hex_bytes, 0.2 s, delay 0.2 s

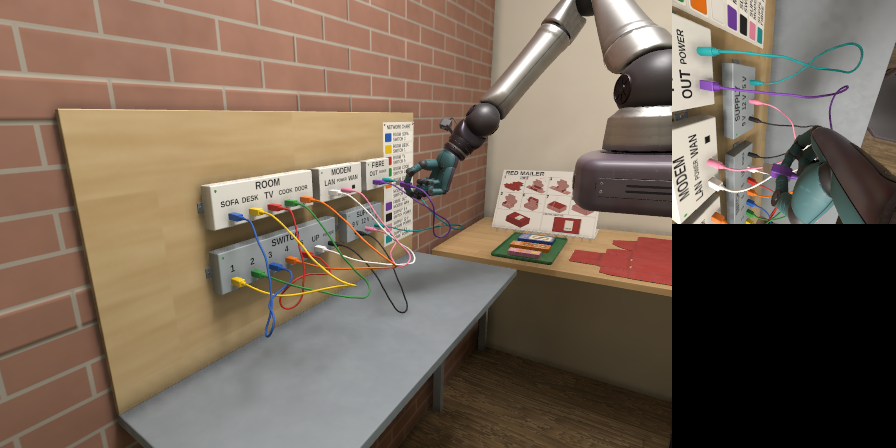R 164 147 954, -94 25 -22, 17 92 34, 2, tips 18 34 107, 18 57 110, 6 45 63, -10 43 56, -22 42 50. Base. Camera 1278, -1 24 97, 100 4 0

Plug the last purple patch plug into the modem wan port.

8F18418ED9258538FDFEA800800800800800800800800800800800800800800800800800800
